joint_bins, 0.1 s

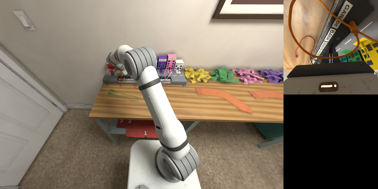R joints -34 41 77 -37 69 111, 652 247 69, 29 -48 -83, 87 50 2, 10. Torso joints 350. Base. Camera 0 151 578, 65 1 -76, 2 -100 0

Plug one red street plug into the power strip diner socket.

128 129 129 128 127 129 0 128 128 128 128
